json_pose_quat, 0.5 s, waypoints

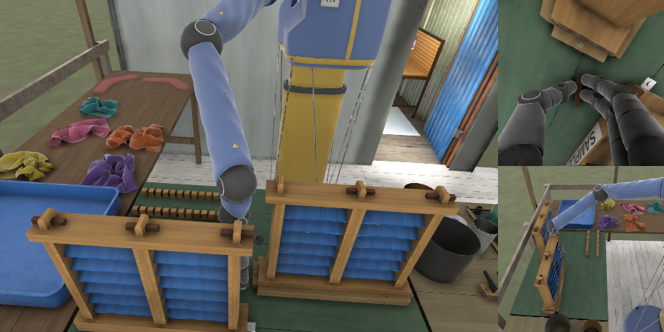R 932 -344 822, 3 0 -100, 93 37 3, 6, tips 0 -19 176, 15 9 177, -15 9 177. Base. Camera 1442 -305 1613, -81 -2 -59, -5 100 4
{"arm": {"position": [0.932, -0.344, 0.822], "rotation": [0.011, 0.559, 0.829, 0.009], "gripper": 0.006, "thumb": [0.000, -0.019, 0.176], "index": [0.015, 0.009, 0.177], "middle": [-0.015, 0.009, 0.177]}, "base": [0.000, 0.000, 0.000]}

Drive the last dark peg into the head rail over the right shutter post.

{"arm": {"position": [0.912, -0.345, 0.892], "rotation": [0.014, 0.560, 0.828, 0.016], "gripper": 0.000, "thumb": [0.000, 0.003, 0.166], "index": [0.015, -0.006, 0.171], "middle": [-0.015, -0.005, 0.170]}}
